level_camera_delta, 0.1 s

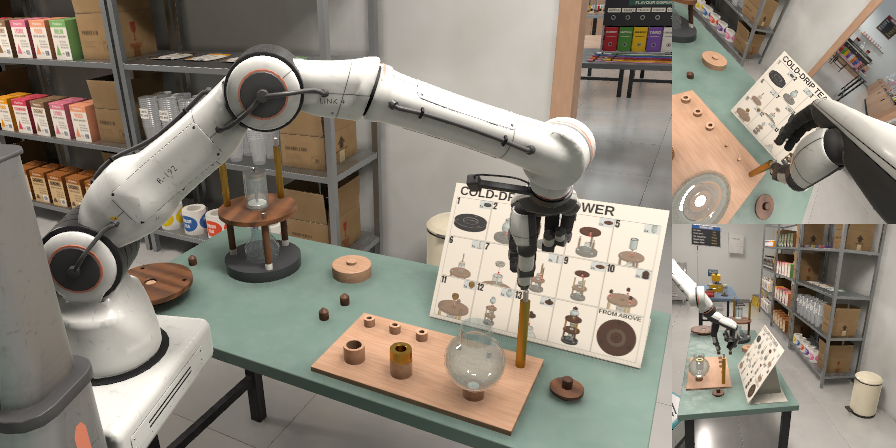R 304 519 965, -1 100 1, 23 -1 97, 35, tips 21 39 177, 34 94 178, 9 95 178, -14 57 94, -31 55 85. Camera 731, -2 39 92, 100 5 0

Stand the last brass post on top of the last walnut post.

R508505494499501499499t500500501m500499500r500500500l500500500
